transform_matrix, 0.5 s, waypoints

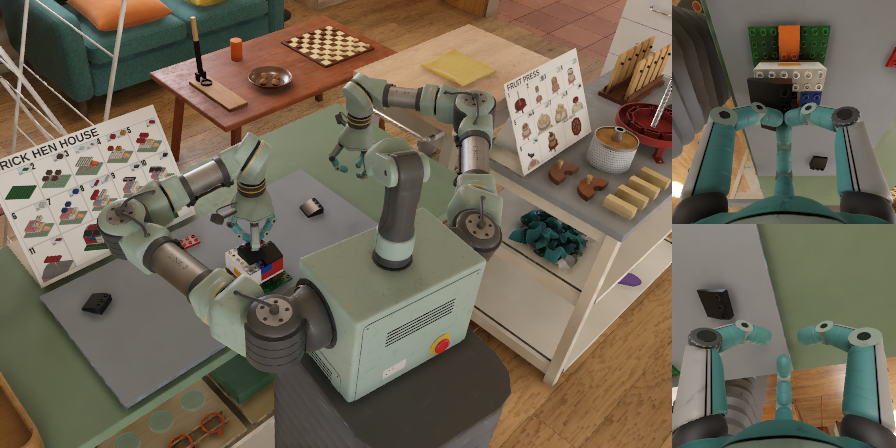R 548 -319 950, 0 0 -100, -54 -84 0, 32, tips 0 -24 133, 21 13 132, -21 12 133. L 419 54 971, -1 0 -100, 79 61 0, 4, tips 0 10 132, 8 -5 133, -9 -5 132. Base. Camera -549 553 1965, 61 -46 -65, -56 -83 6
right matrix: 0.839 -0.545 -0.003 0.548 -0.545 -0.839 0.002 -0.319 -0.003 -0.001 -1.000 0.950; gripper: 0.032; thumb: 0.000 -0.024 0.133; index: 0.021 0.013 0.132; middle: -0.021 0.012 0.133
left matrix: -0.609 0.793 -0.007 0.419 0.793 0.609 0.001 0.054 0.005 -0.005 -1.000 0.971; gripper: 0.004; thumb: 0.000 0.010 0.132; index: 0.008 -0.005 0.133; middle: -0.009 -0.005 0.132
base: 0.000 0.000 0.000

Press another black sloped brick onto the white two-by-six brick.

right matrix: 0.839 -0.545 -0.002 0.548 -0.545 -0.839 0.001 -0.319 -0.003 0.000 -1.000 0.950; thumb: 0.000 -0.024 0.132; index: 0.021 0.012 0.132
left matrix: -0.614 0.789 -0.006 0.419 0.789 0.614 0.000 0.056 0.004 -0.005 -1.000 0.970; gripper: 0.000; thumb: 0.000 0.001 0.125; index: -0.004 0.003 0.123; middle: 0.003 0.002 0.122
